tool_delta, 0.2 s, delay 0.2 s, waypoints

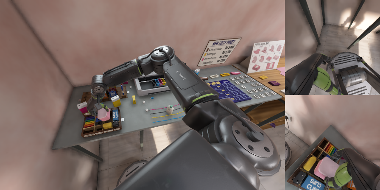R -249 499 313, 21 97 13, -95 23 -22, 52, tips 15 11 124, 24 78 126, 7 78 125, -10 43 56, -22 42 51. L -204 788 -105, 67 74 -4, 53 -52 -67, 96, tips 15 12 123, 21 -106 124, 4 -106 125, -13 -107 122, -28 -104 102. Base. Head -33 48. Camera 1419, 0 74 67, 100 0 0

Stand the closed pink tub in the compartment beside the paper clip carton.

R500501505500500500486t501511499i500496500m500495499r500500500l500500500 L500500500500500500500 B500500500
